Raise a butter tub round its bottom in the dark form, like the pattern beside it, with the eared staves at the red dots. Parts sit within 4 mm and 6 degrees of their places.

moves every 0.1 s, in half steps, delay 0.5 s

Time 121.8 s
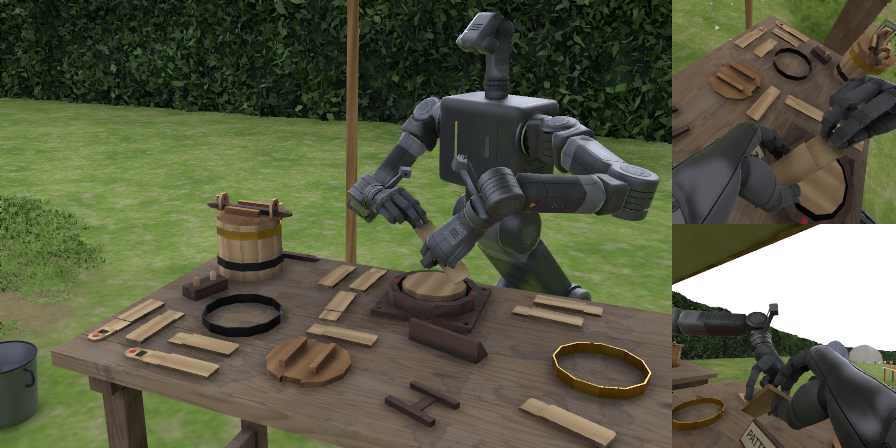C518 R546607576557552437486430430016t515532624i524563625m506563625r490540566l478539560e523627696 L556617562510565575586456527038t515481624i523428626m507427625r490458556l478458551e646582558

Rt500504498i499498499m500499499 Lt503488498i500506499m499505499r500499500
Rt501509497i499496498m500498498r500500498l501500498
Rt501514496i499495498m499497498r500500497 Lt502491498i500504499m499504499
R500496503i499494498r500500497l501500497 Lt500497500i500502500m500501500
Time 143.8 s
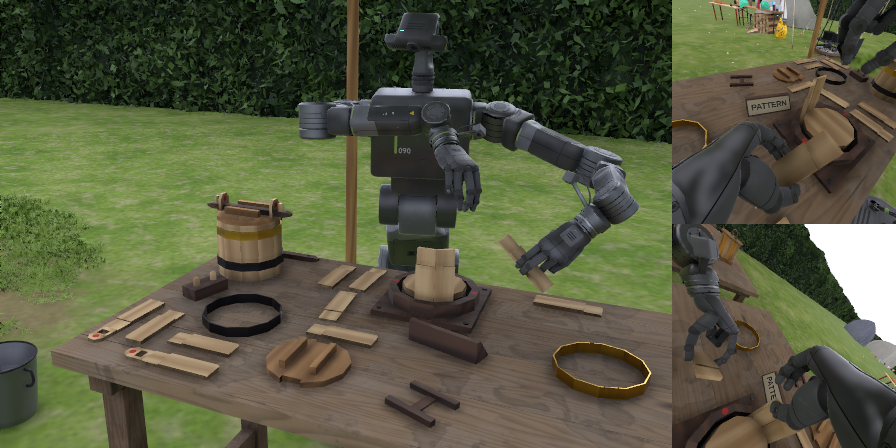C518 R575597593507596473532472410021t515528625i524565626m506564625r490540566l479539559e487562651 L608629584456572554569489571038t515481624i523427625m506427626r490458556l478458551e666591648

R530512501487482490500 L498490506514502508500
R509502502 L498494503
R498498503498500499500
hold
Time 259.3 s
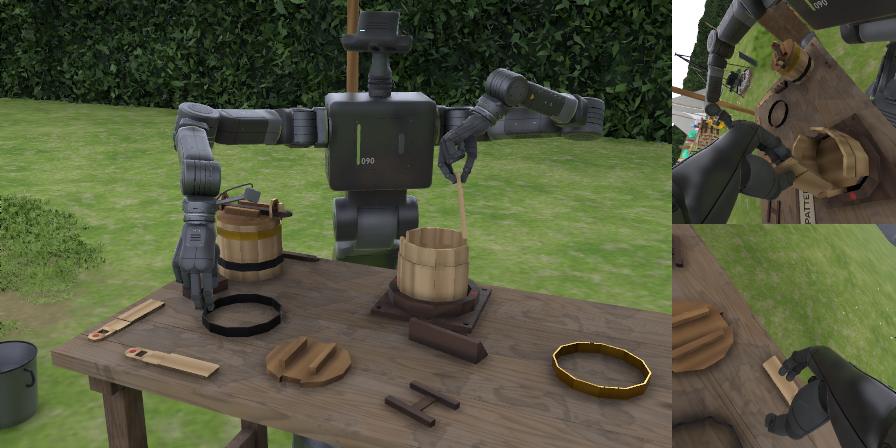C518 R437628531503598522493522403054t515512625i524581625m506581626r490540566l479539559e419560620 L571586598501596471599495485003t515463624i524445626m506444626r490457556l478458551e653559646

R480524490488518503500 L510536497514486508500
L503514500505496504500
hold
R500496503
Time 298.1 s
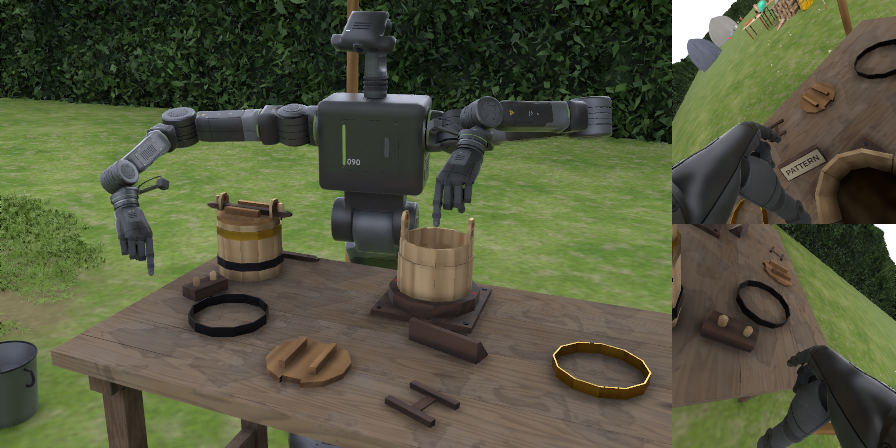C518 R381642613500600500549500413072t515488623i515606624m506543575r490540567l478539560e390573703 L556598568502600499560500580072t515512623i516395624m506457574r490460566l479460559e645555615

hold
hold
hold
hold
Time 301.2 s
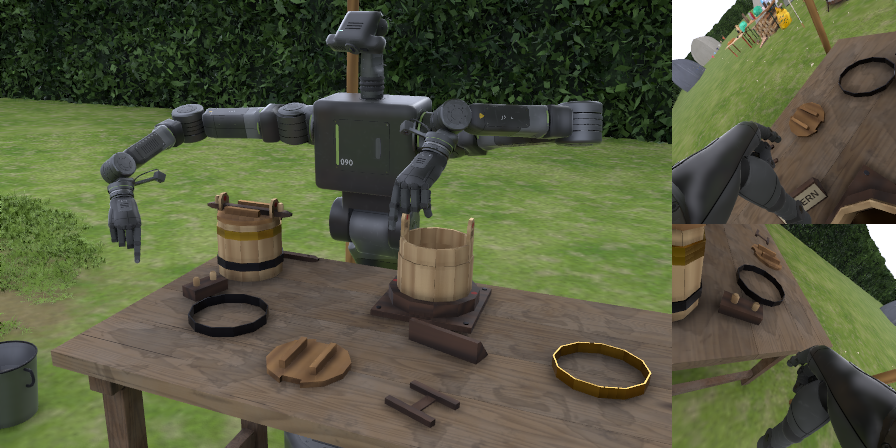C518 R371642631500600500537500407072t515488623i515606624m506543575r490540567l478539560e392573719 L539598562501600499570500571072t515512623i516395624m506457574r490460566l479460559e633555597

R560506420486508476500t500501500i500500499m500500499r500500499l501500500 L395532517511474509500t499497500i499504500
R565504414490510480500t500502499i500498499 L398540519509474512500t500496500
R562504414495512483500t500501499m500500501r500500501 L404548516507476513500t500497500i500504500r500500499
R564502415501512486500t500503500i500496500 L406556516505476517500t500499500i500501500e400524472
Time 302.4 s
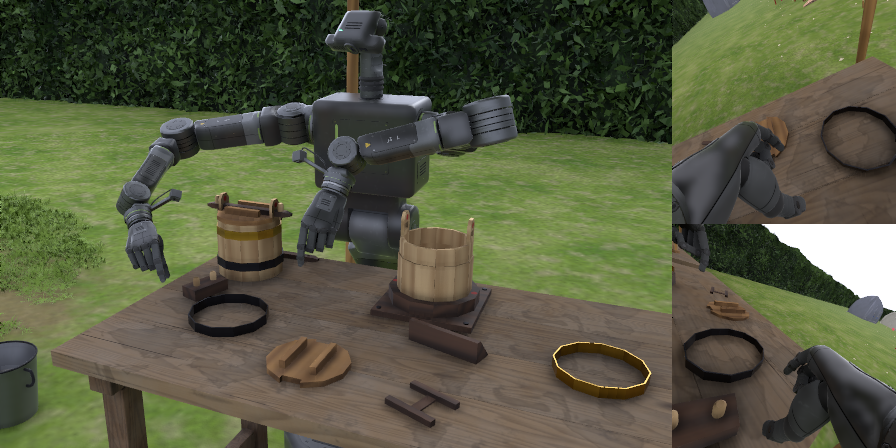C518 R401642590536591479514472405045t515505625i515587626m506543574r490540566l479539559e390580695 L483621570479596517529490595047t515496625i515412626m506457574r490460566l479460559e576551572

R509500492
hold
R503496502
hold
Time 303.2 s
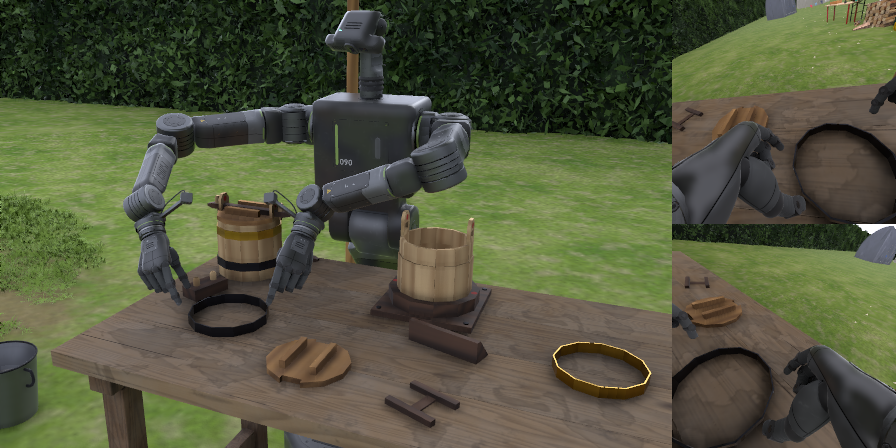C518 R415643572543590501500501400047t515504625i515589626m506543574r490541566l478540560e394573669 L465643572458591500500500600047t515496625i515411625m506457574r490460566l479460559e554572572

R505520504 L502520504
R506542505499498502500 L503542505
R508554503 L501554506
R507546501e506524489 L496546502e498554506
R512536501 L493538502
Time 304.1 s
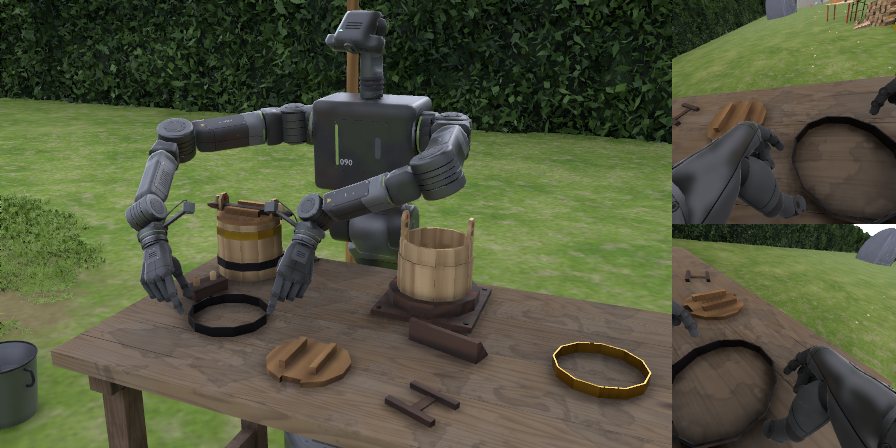C518 R415652572542591500501500400047t515504625i515589626m506543574r490541566l478540560e395579668 L465652573458591500500500600047t515496625i515411625m506457574r490460566l479460559e553580573

R517498501 L487498500
R514498501 L492498501i500501500
L496496502t502495500i501506500m500500499
R510490500 L499490502t503489500i502511500m500500497r500500497l500500498
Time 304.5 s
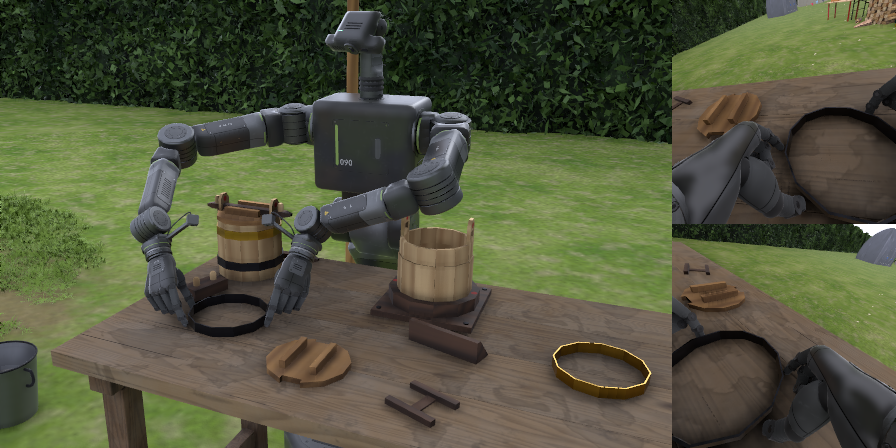C518 R418657573542591500501500400047t515504625i515589626m506543574r490541566l478540560e395580667 L463657573458591500499499600047t515496625i515411625m506457574r490460566l479460559e551584574

R509480502t503501500 L499480502t503486500i502513500
R509458502 L497458500t503491501i502509501m500500497r500500497l501500497e498472496
R509444502t504501500i502498500 L498442503m500500497r500500497
R509456502t505501500i503498500 L498454503t504496500i502505500m500500497r500500497l500500498
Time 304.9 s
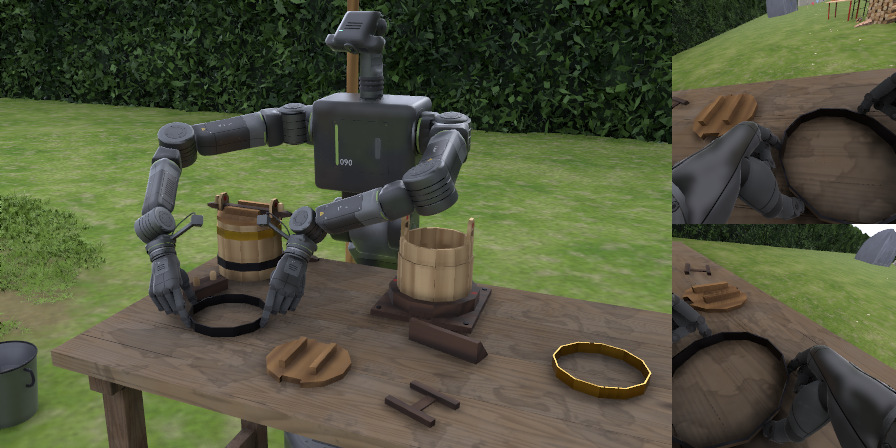C518 R419656573542591500501500400048t513504624i514590625m506543574r490541566l478540560e395580667 L461657573458591500499499600048t512496624i514410625m506456574r490460566l479460559e550584574

Lt504497500i502503500m500500497l500500498
R510496500i503498501 Lt504498500r499499499l500499499
Rt505502501i502497501 L497494500i501502500m501500500r499499500
Rt505502501i502497501 Lt503498500i501501500m500500502r500499502l500500501
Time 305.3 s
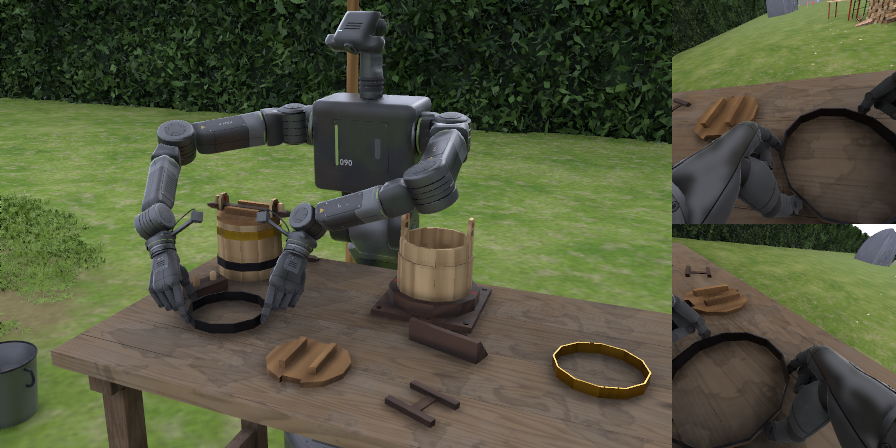C518 R419653573542591500500500400048t513504624i514590625m506543574r490541566l478540560e395577668 L461653573458591500499499600043t511493624i514414625m506456571r490460563l479460557e550582574

R510480500500500497500t506502501 L497474500498502499500t503499500m500500503l500501502
R510450500499500492500e498480503 L497440498498502496500t504499500m500500503r500500502l500501502
R510426497499500492500t503504500i501495500 L497412495498502493500i502501500r500500502l500501502
R510416497499500492500t502510500i501490500m500500498r500500498l501500498 L498404493498504493500m500500502e501436498
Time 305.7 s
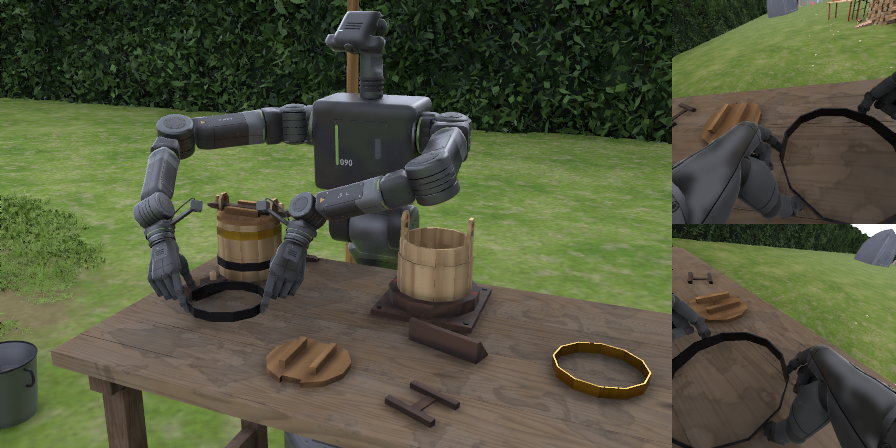C518 R419648573542591500501500400048t513503624i515590625m506543574r490541566l478540560e394574668 L461648573458591500499499600044t511494624i514413625m506456567r490460560l479460554e551579573

R511416496501502493500t502517500i502483500m500500497r500500497 L498406493499504494500e506436499
R511414496501502493500t502515500i502485500m500500497r500500497l501500497 L497408490500504497500r500500501l501500501e507444501
R511412496501504496500t503509500i502491500m500500497r500500497 L497408490501506498500e512446501
R512412497t504504500i501496500m500500497r500500497l500500498 L499410492500506500500t505499501
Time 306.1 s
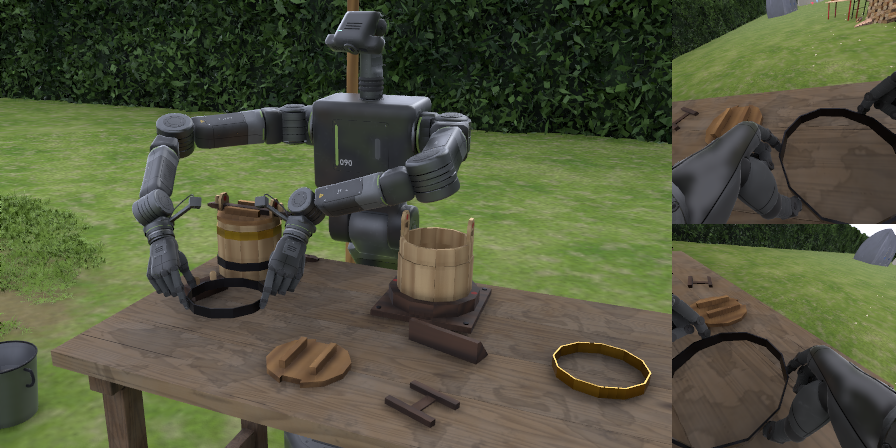C518 R419642572544590499500499400048t514503625i515590625m506543574r490541566l478540560e394571670 L461641572460592500499500600045t511494624i513413625m506456571r490459562l478460556e551573573

R511410499500504500500t504501500i501498500m500500497r500500497l500500498 L497410490499506502500m500500501
R510410500502506501500t504500500i501499500m500500497r500500497l500500498 L497412490500508503500
R510406503502510504500t505500500i502500500r500501498l500501498e507446511 L499414489502510507500
R511406506504512508500t505499501i502501501m500500501r500501500l500501500e510438510 L500420487504512511500e530470503
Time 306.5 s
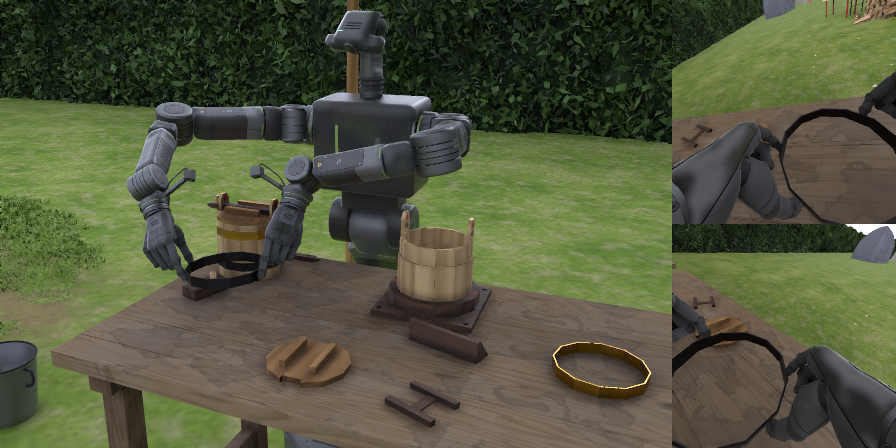C518 R419628571548588498498499400042t511508624i514585626m506544571r490541564l479540557e393565672 L461625570464593500501500600045t510495624i514412625m506456572r490459564l478461558e552564572

R511424506504510508500t504503500i501497500r500501502l500500502e510450510 L500438490504512511500
R510458503t504503500m500500503r500500503e506476502 L499464494
Rt504503500i502497500l500499502e502494497 Lt505500500i501500500r500500501
Rm500500502r500499502 Lt505499500i501501500
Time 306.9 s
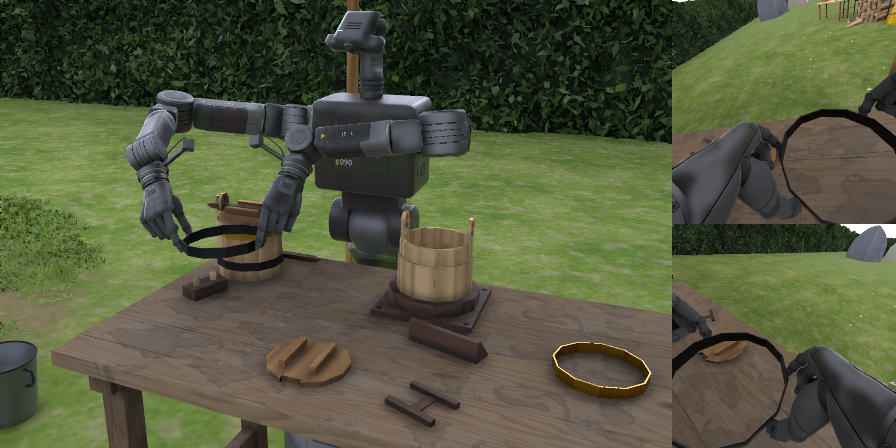C518 R419608571547588496493500400044t511507624i513586625m506544567r490540560l479540554e394554675 L461606568464593503507500600046t510495624i514412625m506457573r490459564l479461558e558553573

Rt504502501m500500502l501500501
Rr500500502l501500501 Lt505499501i501500501
Rt503502500i501497500 B498503499
Rm500500501l500500501 Lt505497501i501502501 B494509497
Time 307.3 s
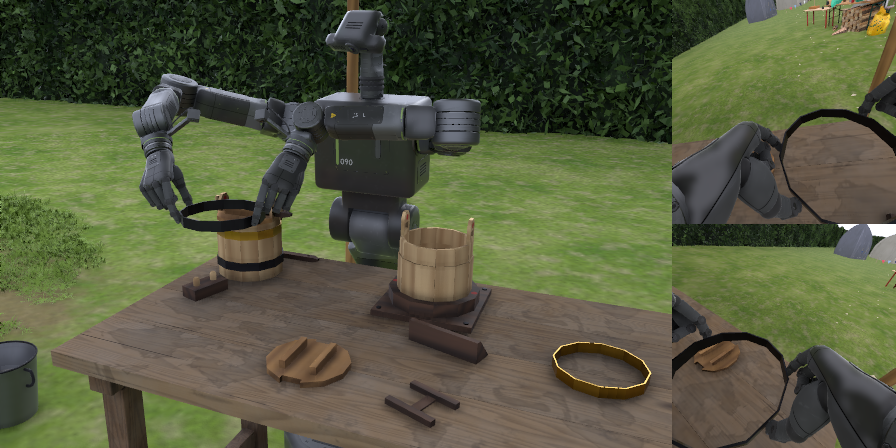C518 R420597572543590495487501401044t512506624i513587625m506544569r490541562l478540556e395548676 L461597566460591507513498599046t510495624i514412625m506456573r490459564l479461558e561551573

L502494504 B490517495
Lt505493500i501507500m500500499r500500499 B486524493
Lt505488500i501511500m500500497r500500497l500499498 B482529491
Lt505488500i502512500 B479535489
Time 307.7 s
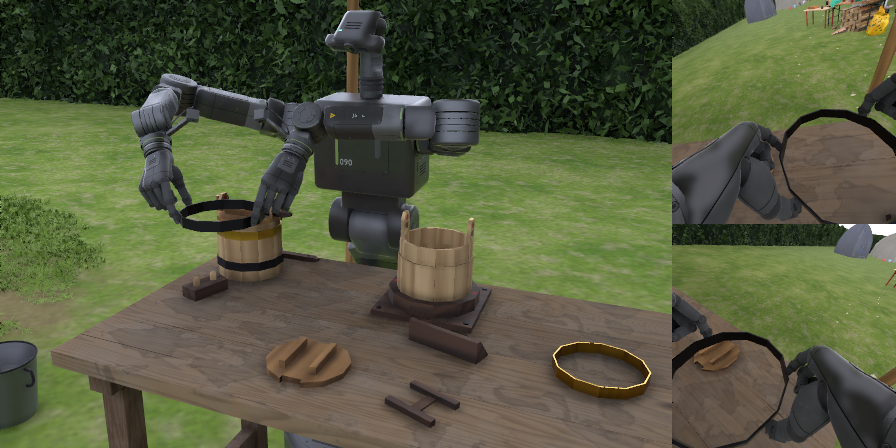C518 R419597572543590496487501401045t512506624i514588625m506543571r490540563l479540557e395548676 L460597566460591507513498599046t510496624i514412625m506456573r490459565l479461558e561550573

Lt505491500i502508500m500500497r500500497l501500498 B475541487
Lt505494500i502506500m500500497r500500497l500500498 B473546486
Lt505496500i501504500m500500497l500500498 B470549485
Li501503500m500500499r499499499 B468552484
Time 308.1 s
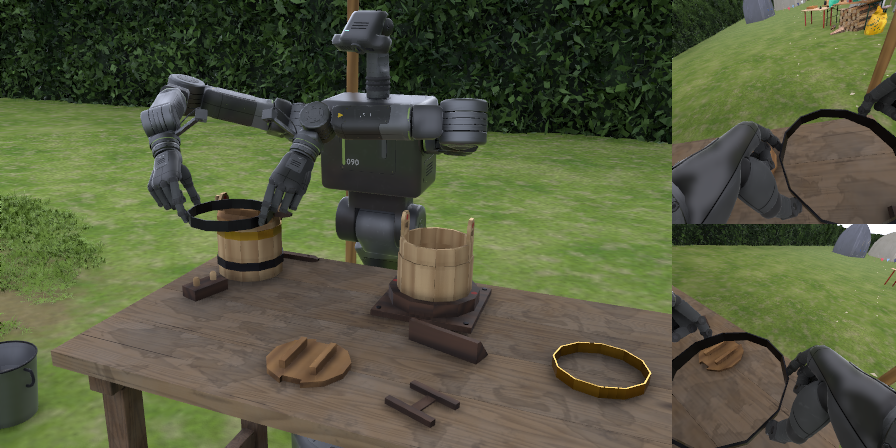C518 R427597575543590495485501401045t512506624i513588625m506543572r490541564l479540558e406547680 L468597568460591508514498599045t510495624i514412625m506456572r490459564l479461558e571550573

Lt505497501m500500501r499499501l500500501 B467556483
Li502502501m500500502r500500502 B465559482
Lt505497501m500500502l500500502 B464561481
Lm500500502r500500502 B463562481
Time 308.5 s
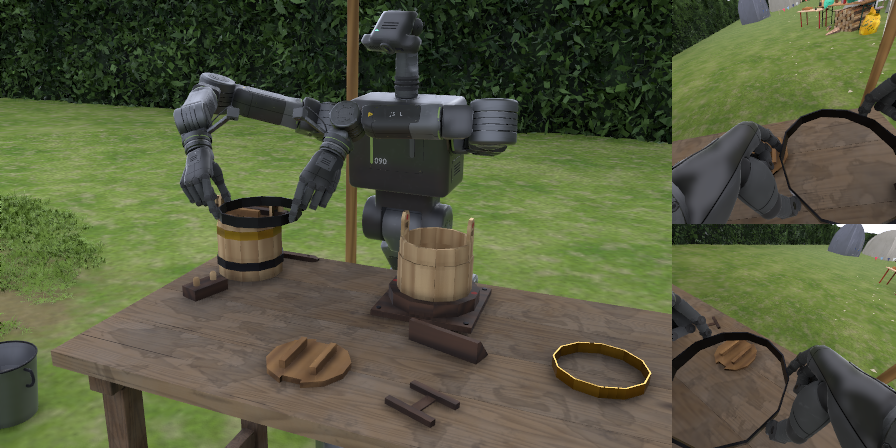C518 R441597580543590493482501402045t512506624i513588625m506543572r490541564l479540558e423547686 L482597572460591509518498598044t510494624i514414625m506456569r490459561l479460556e584550574

Lt505498500i501502500m500500502l501500502 B464561481
Lm500500502r500500502 B464561481
B466558482
Lm500500501 B466556482
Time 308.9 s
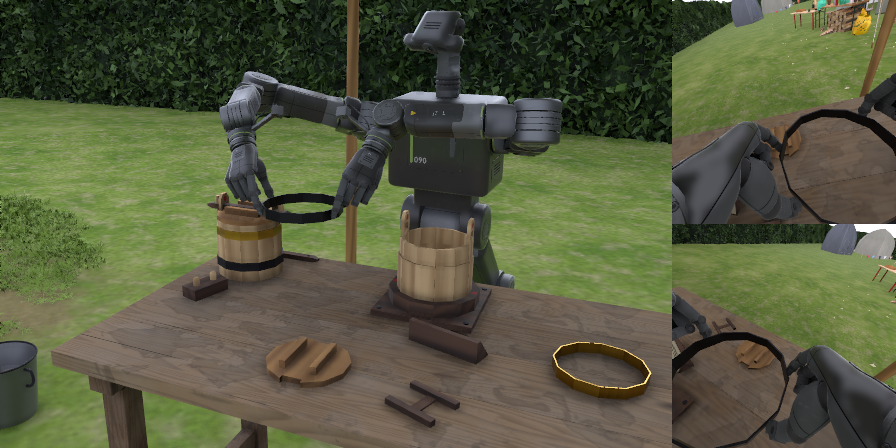C518 R468597589542590491476501403045t512506624i513588625m506543572r490541564l479540558e459548696 L508597578461591511523498597045t510494624i514413625m506456569r490459562l478460556e612550574

Lm500500501 B468554483
B470550485
B473545486
B476540487
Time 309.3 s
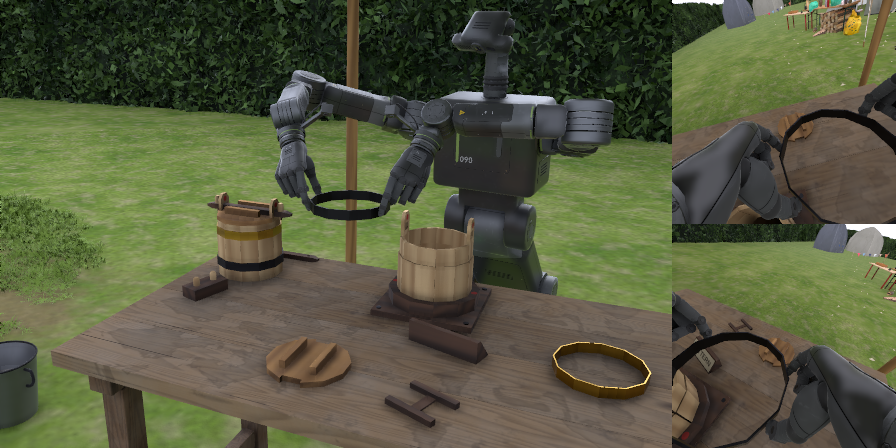C518 R494597596542590488471501404045t512506624i513588625m506543572r490541564l479540558e490548703 L533596583461591513529498596045t510495624i514413625m506457571r490459564l479460558e636550573

Ll500501501 B479536489
B482530491
B486523493
Lr500500501 B490516495
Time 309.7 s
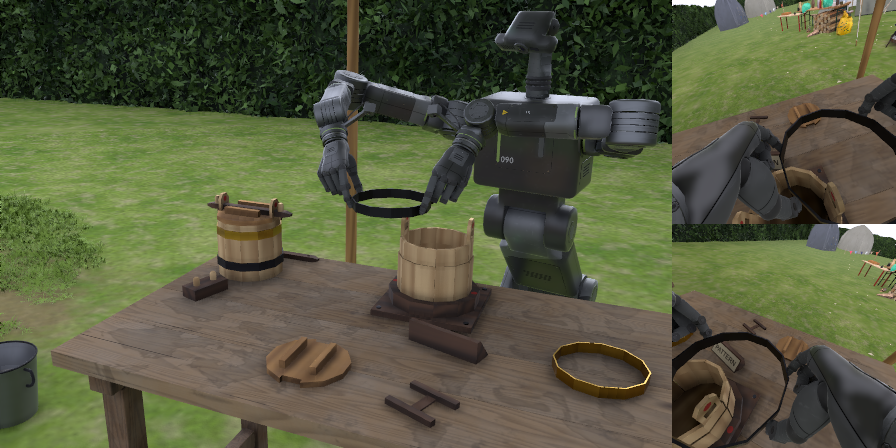C518 R517597600541590486466501406045t512506624i513588625m506543572r490541564l479540558e517548708 L555596586462591515534498594045t510495624i514413625m506457572r490459564l479460558e657550570

B494510497
hold
hold
R507496498 L498498503 B500500500
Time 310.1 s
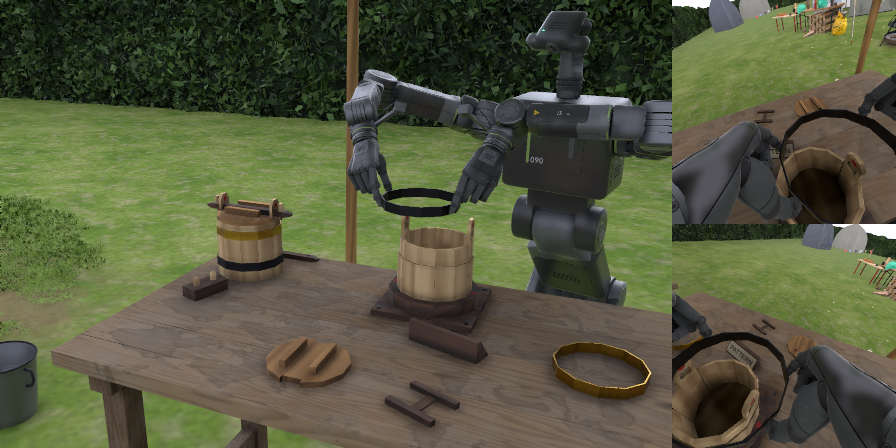C518 R530597602540590485463501407045t512506624i513588625m506543572r490541564l479540558e531548709 L568596586462591516536498593045t510495624i514413625m506457572r490459564l479461558e667551569

R523502493498504499500 L512502491500506500500
R540504488498508499500 L526504480500510500500
R537502488500506500500 L524502483
hold
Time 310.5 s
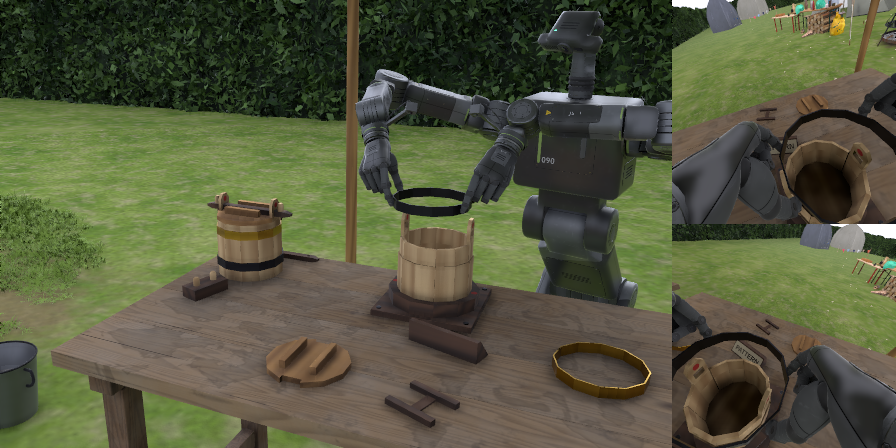C518 R535597603540590485462501407045t512506624i513588625m506543572r490541564l479540558e537548710 L573596587463591517537498593045t510495624i514413625m506457572r490459565l479461559e671551568

hold
L496496505
hold
R508498496500498500500 L500500503502500501500
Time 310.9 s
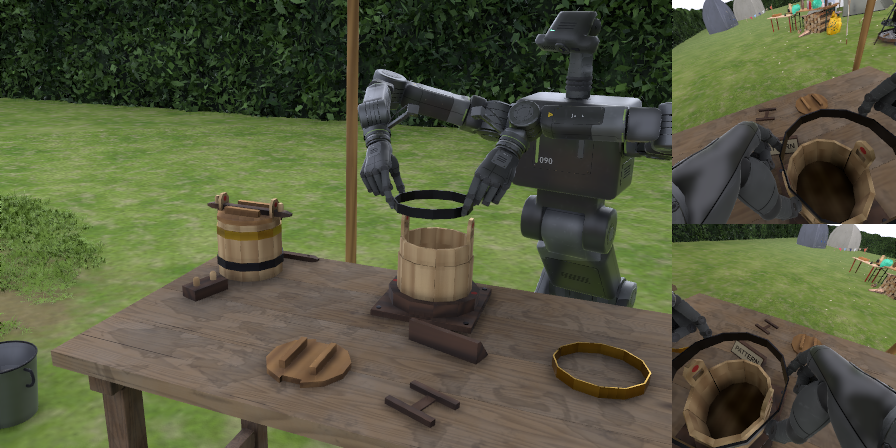C518 R537598602541590483459501409045t511506624i513588625m506543572r490541564l479540558e537547710 L574598585464592518540498591045t510495624i514413625m506457572r490459565l479461559e675552566

R508502493502496501500 L502506504503498502500
R508514493504496501500 L502520504505496504500
R508530496 L502534504
R508540496500498500500 L502542504
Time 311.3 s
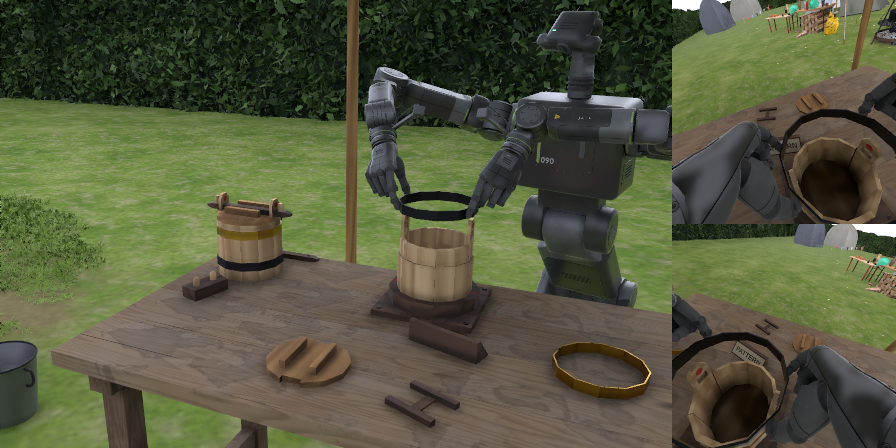C518 R538599601540590483458501409045t512506624i513588625m506543572r490541564l479540558e537546710 L575598584464592518541498591045t510495624i514413625m506457572r490459565l479461559e676552566

R508540499 L499538504e493518499
R508534499 L499534504e492514501
R508532499 L499532504
R508528499 L502530504
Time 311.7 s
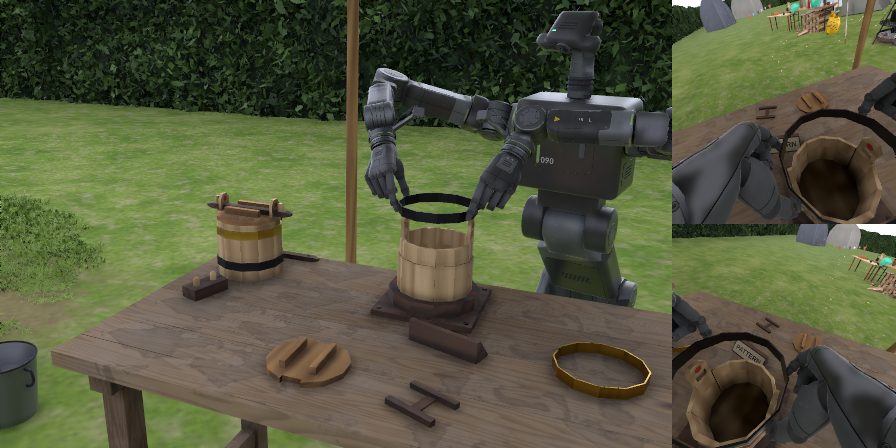C518 R538600601540590485460503409045t512506624i513588625m506543572r490541564l479540558e537547708 L576600584463591519540497592045t510495624i514413625m506457572r490459565l479461559e676554565

R508524499e499506492 L500524503
R508520499 L500520503
R510516497 L500516503
R508524499 L499522504
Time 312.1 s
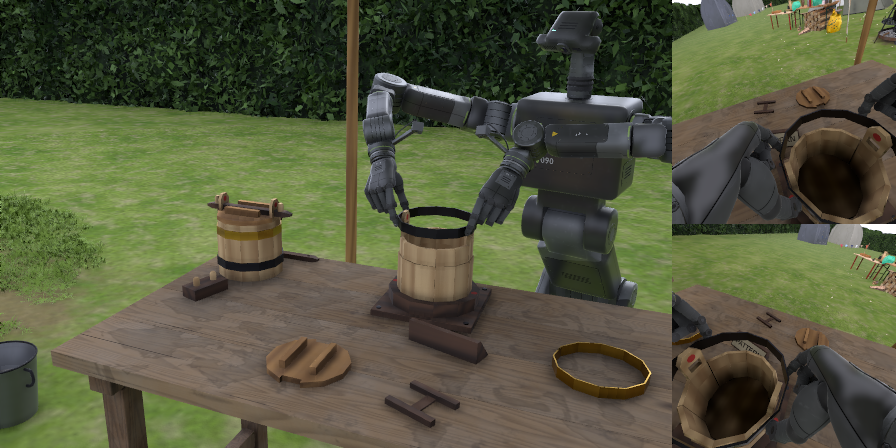C518 R538609601540591486460503408045t511506624i513588625m506543572r490541564l479540558e536550707 L575609584463591519540497592045t510495624i514412625m506457572r490459565l479461559e676558565

R508536499 L499538504
R508538499 L499538504e494518501
L500520503
hold
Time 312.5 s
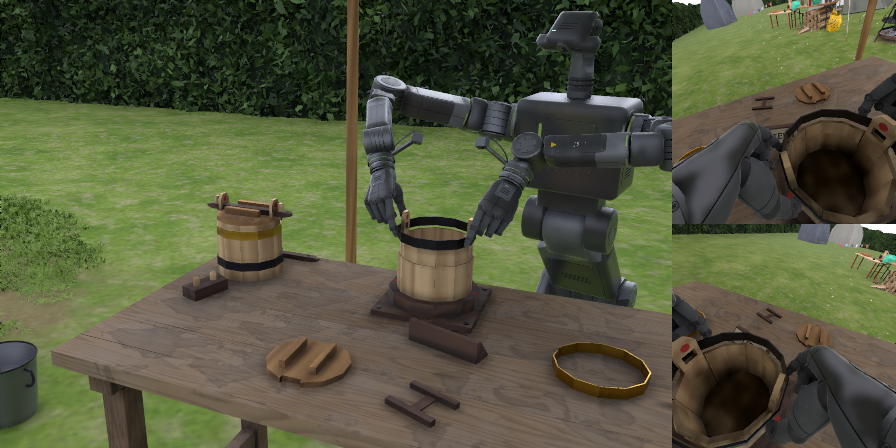C518 R538615601540591486460503408045t512506624i513588625m506543572r490541564l479540558e536552706 L576615584463591519540497592045t510495624i514413625m506457572r490459565l479461559e675561564

R508496499
hold
R507498498498500499500 L499494504500500500500
R506502499492500494500 L495490506494500495500
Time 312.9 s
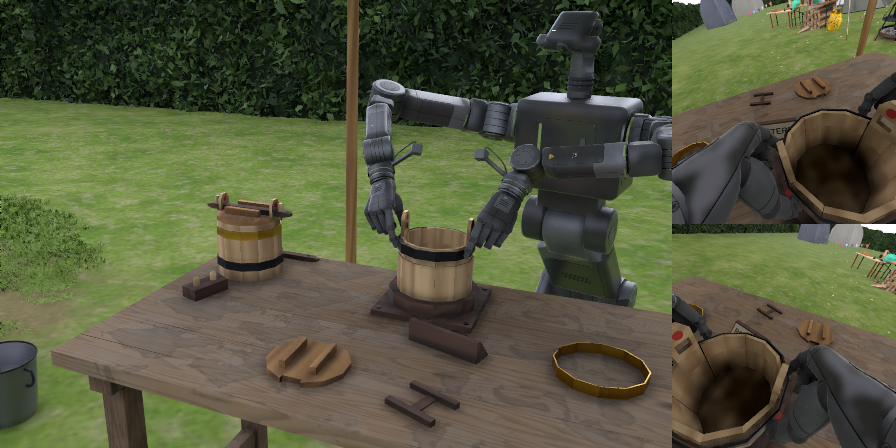C518 R538622601540591486460503408045t511506624i513588625m506543572r490541564l479540558e535555705 L576622584463591520540496592045t510495624i514413625m506457572r490459565l479461559e675565564

R505506504487500490500 L495484509488502493500
R503508505489500494500 L495490509489502494500
R506504502 L497498508
R507502498498498499500 L500502503
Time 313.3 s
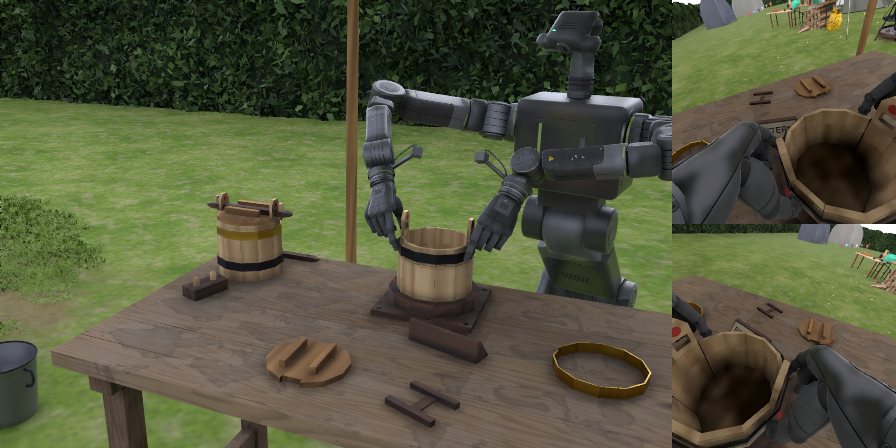C518 R538622601540591485460503408045t512506624i513588625m506543572r490541564l479540558e535555705 L576623584463591519540497592045t510495624i514413625m506457572r490459565l479461559e675565564

R509502495 L502502501
R508502493500500497500 L498502499503500500500
R506500492502500497500 L497500498504500498500
R508500493504500495500 L498498499505500497500
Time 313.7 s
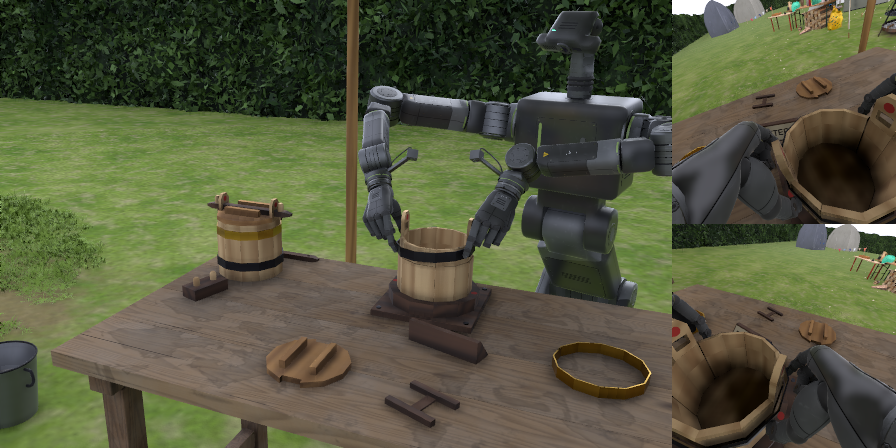C518 R538624602544588480460499408045t511506624i513588625m506543572r490541564l479540558e535559708 L575621585467593514540500592045t511495624i514412625m506457572r490459565l479461559e672563566

R509498495505498497500 L501498498505500497500
R509498495505498497500 L501498498507500498500
R511498493507500498500 L503500500507500501500
R511498496506500499500 L503502500507500501500
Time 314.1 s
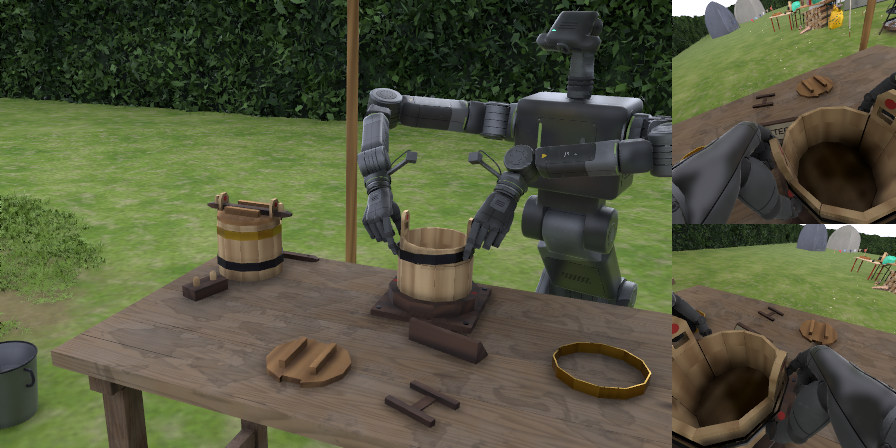C518 R538625601544587480460500408045t511506624i513588625m506543572r490541564l479540558e534561707 L575623584468594514540500592045t511495624i514412625m506457572r490459565l479461559e671564566

R511494496507498501500 L503502502507500501500
R511494499506498502500 L502502504508500503500
R510494497506500502500 L502502504506500505500
R511494499505500504500 L502504504506500505500
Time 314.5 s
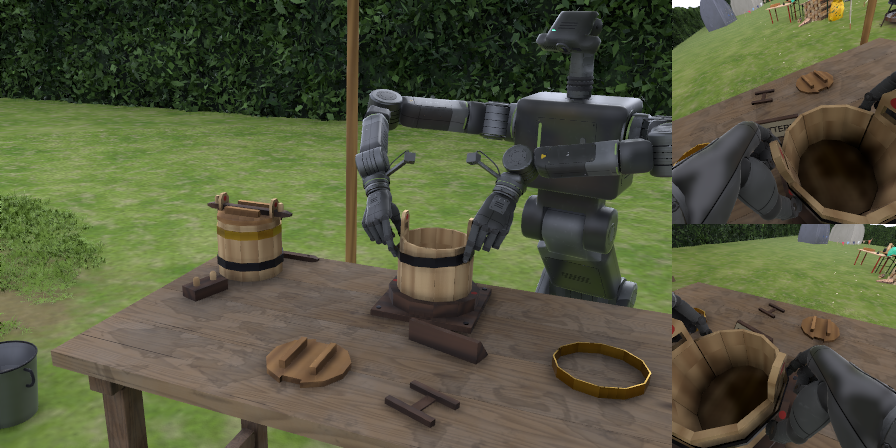C518 R538626600547587484460504408045t511506624i513588625m506543572r490541564l479540558e534561705 L575623584470594518539495592045t511495624i514412625m506457572r490459565l479461559e671564566

R510494497505498504500 L500504503506500505500
R508492499505498507500e504480488 L502504504507500508500e500508500
R508490499503500510500e505476494 L502504504503500510500
R510492500494500508500e502486504 L501500506495500509500
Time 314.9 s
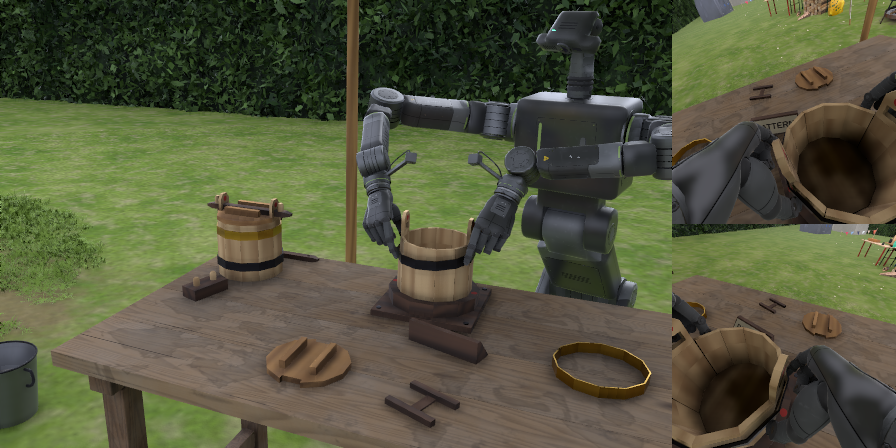C518 R538627600546588488461508409045t511506624i513588625m506543572r490541564l479540558e535560703 L576624583470593522539491592045t511495624i514412625m506457572r490459565l479461559e673565565

R510500503486498504500 L501498508487500507500
R506506502486498502500 L498500506
R506510499 L496506505494502501500
L499504502
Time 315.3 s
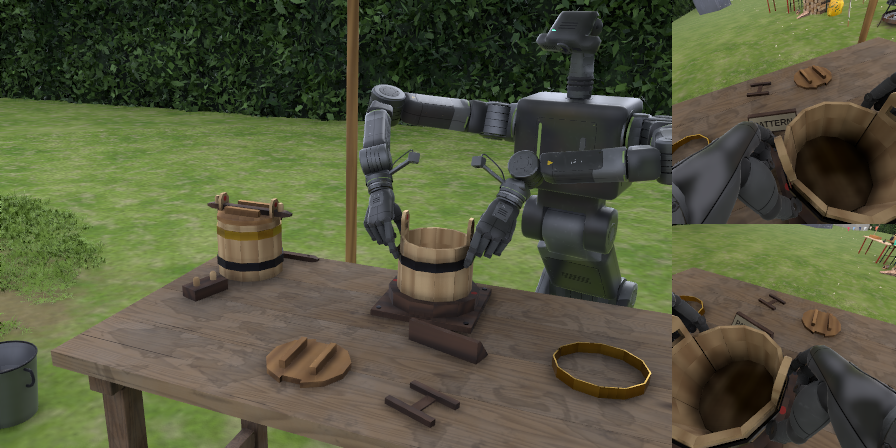C518 R538626601544590492460511409045t511506624i513588625m506543572r490541564l479540558e535557701 L576626584467591525539489591045t511495624i514412625m506457572r490459565l479461559e675567564

R509498495500500500500
L500496503500500503500
Lt504500501i501499500
L499496504t504498501i501502500
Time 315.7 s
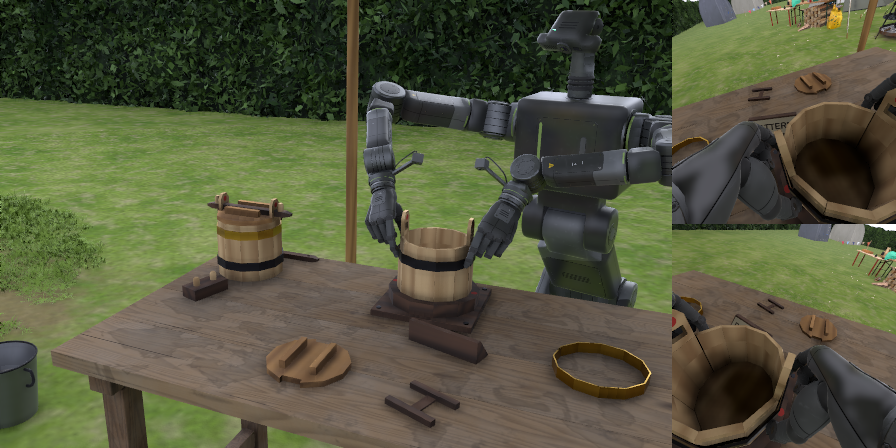C518 R538627601540591486460503408045t511506624i513588625m506543572r490541564l479540558e535556704 L576627584463591520539496592045t511495624i514412625m506457572r490459565l479461559e675568564

hold
R507504498 L500504503
R508516499 L500514503
R508526499 L500526503
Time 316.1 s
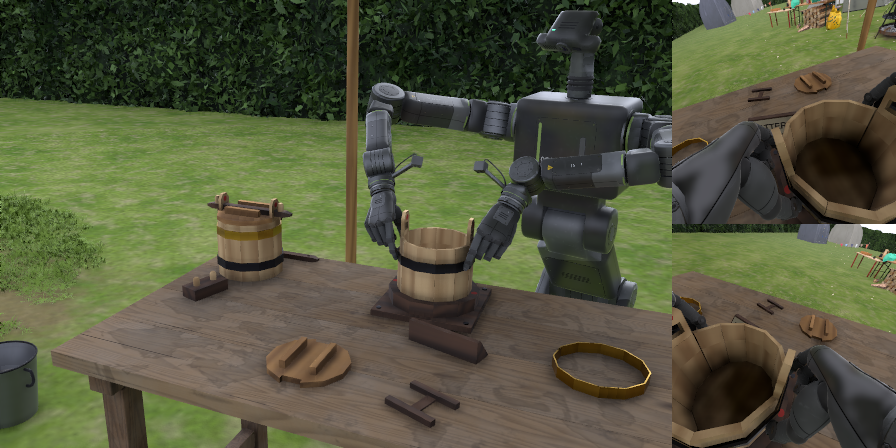C518 R538628601540591485460503408045t511506624i513588625m506543572r490541564l479540558e535557703 L576628584463591519540497592045t511495624i514412625m506457572r490459565l479461559e674568564

R507528498 L499530504
R508530496 L499532504
R507532498 L500532503
R508532499 L500530503
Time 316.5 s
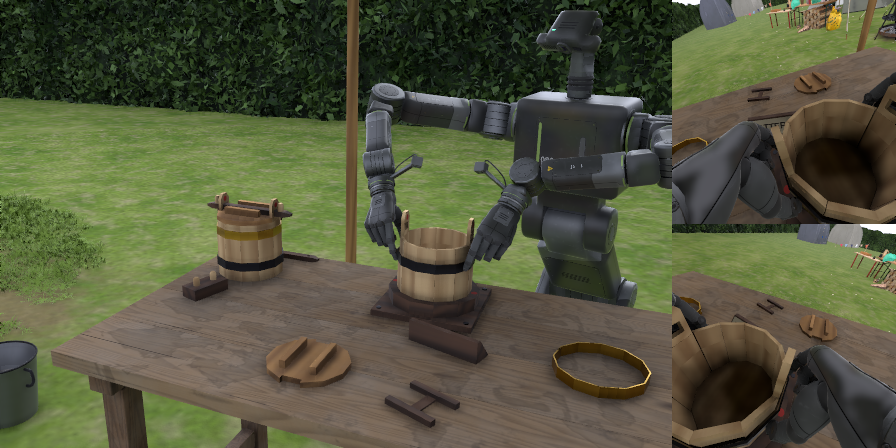C518 R538629601540591485460503408045t511506624i513588625m506543572r490541564l479540558e535557703 L576629584463591519540497592046t510495624i514412625m506457572r490459565l479461559e674569564

R508530499 L500530503e492516504
R507528498 L500528503e492512504
R507524498 L499524504
R507518498 L499516504
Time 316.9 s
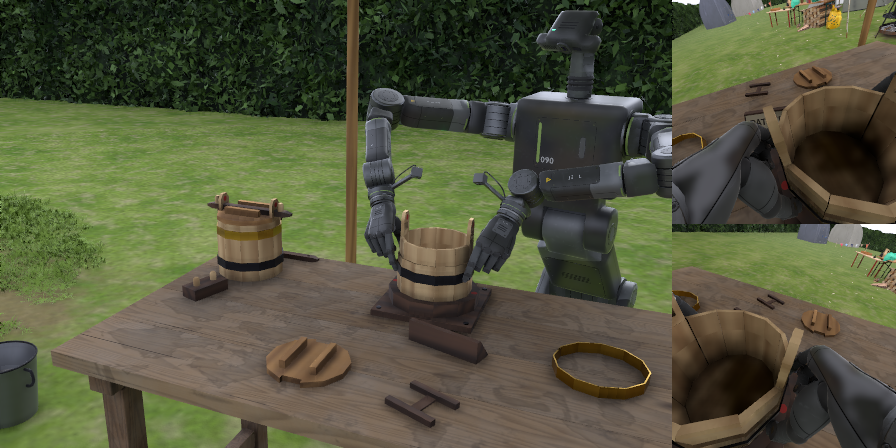C518 R538637601540591486460503408045t511506624i513588625m506543572r490541564l479540558e535562702 L576637584463591519540497592046t510495624i514412625m506457572r490459565l479461559e674574565

R510510497 L500510503
R506504499t504501501i502498501m500500501 L504504501t505498500i502501500m500500501
R498498503t504499501i502501501r500500501l500500501 L512498497t505501500i502498500
R487494507t503496501i501504501m500500502e499504507 L521494493t504504500i501496500m500500501r500500501l500500501
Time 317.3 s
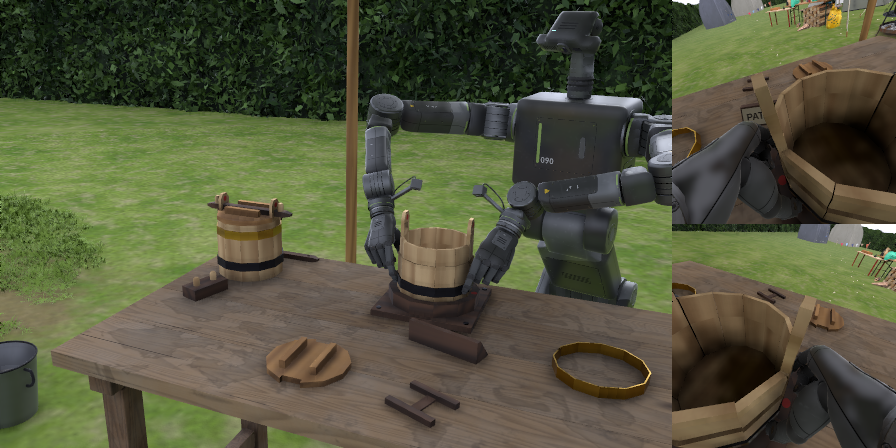C518 R538643601540591485460503408045t511506624i513588625m506543572r490541564l479540558e535565701 L576643584463591519540497592046t510495624i514412625m506457572r490459565l479461559e673577565

R476490511t502495500i500505500r500500501 L527490488t502505500i500495500m500500501
R470470512 L531472486
R470444515 L534444483
R477438510 L527438488e530458488
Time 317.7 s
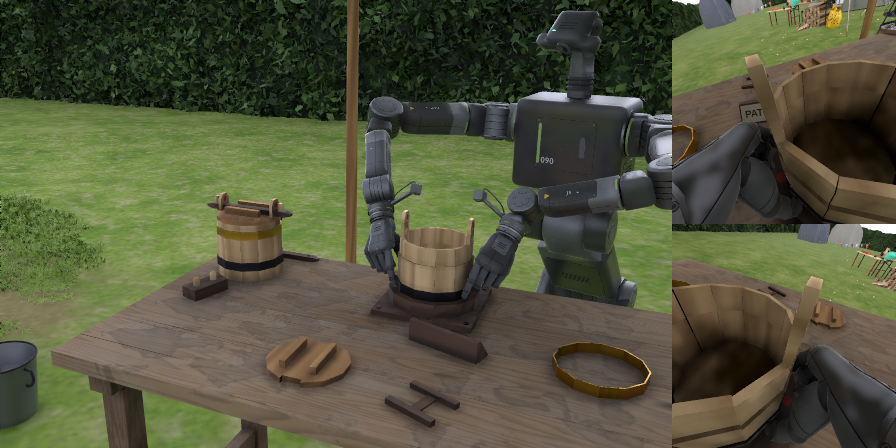C518 R538645601540591485460503408045t513505624i514588625m506543573r490541565l479540558e534567701 L577645584463591520540497592046t513495624i515412625m506457573r490459565l479461559e674579565

R491464505 L515466494
L506492499
hold
hold
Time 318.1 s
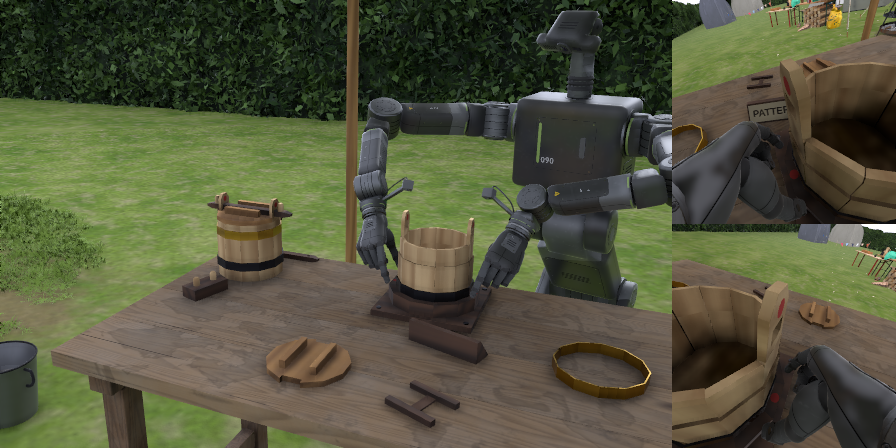C518 R532639603540590485460503408053t515501624i515593625m506543574r490541565l479540559e534566704 L582639581462591519540497592053t514500624i515407625m506457574r490459566l479461560e680575562

R500458503498496499500 L504466485506502499500
R501418506496492499500t500503500i500498500e500476516 L508438468508506499500t500496500i500505500
R498396506494492501500t500505500i500495500e502464520 L515426448507506501500i500505501
R501400506497494500500e502466514 L520434445506506499500t501489501i501512501m500500498r500500498l500499498
